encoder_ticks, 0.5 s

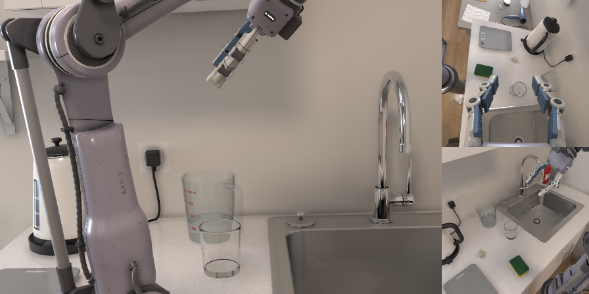R joints 50 -6 65 42 109 44, 277 -99 393, 28 65 -70, 95 -7 31, 62. Camera -575 -153 430, 98 7 -19, 6 -100 -5
2620,1983,2792,2525,3288,2551,62

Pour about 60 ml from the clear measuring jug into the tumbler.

2541,1980,2919,2491,3185,2753,57
